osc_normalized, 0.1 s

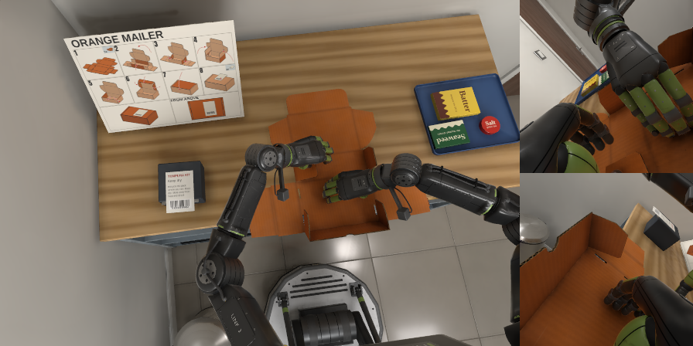R 456 -19 17, 0 1 -100, -2 100 1, 77, tips 15 0 124, 21 92 125, 4 93 125, -12 92 122, -27 92 108. L 560 50 50, 5 -33 -94, -13 93 -33, 32, tips 15 -23 125, 21 -70 125, 4 -71 125, -12 -70 122, -27 -73 109. Base. Camera 309 257 1026, 24 -4 -97, -13 -99 1

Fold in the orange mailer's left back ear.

[0.000, 0.000, 0.000, 0.000, 0.000, 0.000, -0.30, 0.000, 0.000, 0.000, 0.000, 0.000, 0.000, 0.000, 0.000, 0.000, 0.000, 0.000, 0.000, 0.000, 0.000, 0.000, 0.004, -0.022, -0.043, 0.028, 0.009, 0.016, 0.36, 0.000, 0.000, 0.000, 0.000, 0.000, 0.000, 0.000, 0.000, 0.000, 0.000, 0.000, 0.000, 0.000, 0.000, 0.000, 0.000, 0.000, 0.000]
